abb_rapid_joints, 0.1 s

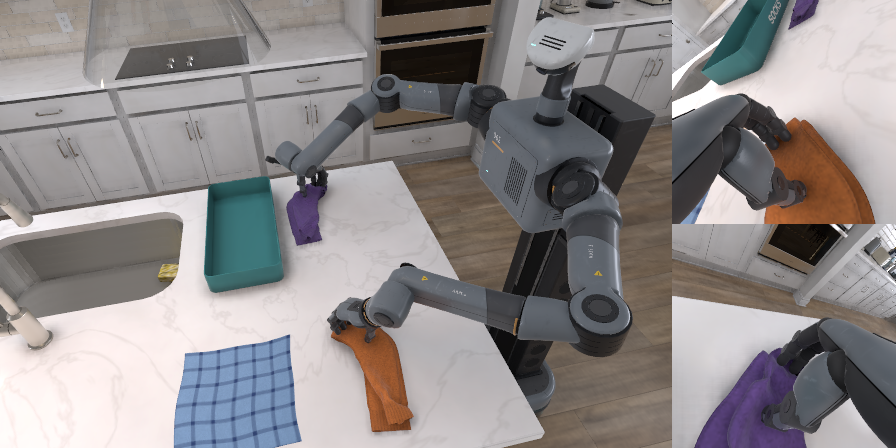R joints 82 54 -99 70 93 -101 162, 601 -390 29, 0 0 -100, -68 -73 0, 50, tips 17 13 124, 27 80 125, 6 80 124, -16 80 121. L joints 45 74 -54 108 88 -46 -15, 582 217 26, 1 1 -100, -60 80 0, 50, tips 17 -13 123, 27 -80 125, 6 -81 124, -16 -80 121. Torso joints 692. Base. Camera 714 810 899, -12 -74 -66, -98 20 -5
T_ROB_R: MoveAbsJ [82.0,54.4,-98.9,70.0,92.9,-101.2,162.2], vmax, fine, tool0;
T_ROB_R: g_MoveTo 50.3;
T_ROB_R: Set_thumb [16.8,13.1,123.8];
T_ROB_R: Set_index [26.5,79.7,124.5];
T_ROB_R: Set_middle [5.6,80.2,124.3];
T_ROB_R: Set_ring [-15.6,80.1,121.2];
T_ROB_L: MoveAbsJ [45.2,73.5,-54.0,108.0,88.0,-45.7,-14.7], vmax, fine, tool0;
T_ROB_L: g_MoveTo 50.4;
T_ROB_L: Set_thumb [16.8,-13.5,123.4];
T_ROB_L: Set_index [26.6,-80.1,124.7];
T_ROB_L: Set_middle [5.6,-80.6,124.2];
T_ROB_L: Set_ring [-15.6,-80.1,120.8];
Set_torso [692.4];
Set_base [0.0,0.0,0.0];

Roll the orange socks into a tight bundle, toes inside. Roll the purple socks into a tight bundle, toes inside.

T_ROB_R: MoveAbsJ [81.2,53.5,-98.9,68.9,92.5,-100.4,162.1], vmax, fine, tool0;
T_ROB_R: g_MoveTo 50.7;
T_ROB_R: Set_thumb [16.5,12.3,123.9];
T_ROB_R: Set_index [26.6,79.8,124.3];
T_ROB_R: Set_middle [5.6,80.8,124.3];
T_ROB_R: Set_ring [-15.2,80.3,121.2];
T_ROB_L: MoveAbsJ [44.7,72.7,-54.5,107.0,87.5,-45.3,-15.2], vmax, fine, tool0;
T_ROB_L: Set_thumb [16.8,-13.3,123.4];
T_ROB_L: Set_index [26.9,-80.8,124.7];
T_ROB_L: Set_middle [5.6,-80.4,124.2];
T_ROB_L: Set_ring [-15.1,-80.1,120.6];
